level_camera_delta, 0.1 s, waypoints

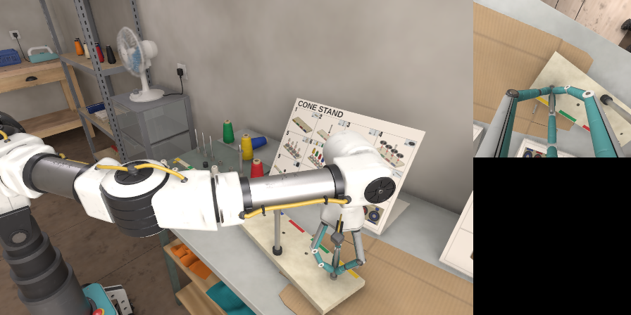R 185 567 463, 1 100 1, -60 0 80, 3, tips 0 -8 199, 6 4 199, -8 4 199. Base. Camera 630, -3 50 87, 100 6 0

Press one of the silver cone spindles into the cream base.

R499514499499500500497t500508497i491495496m510492495 B500501500
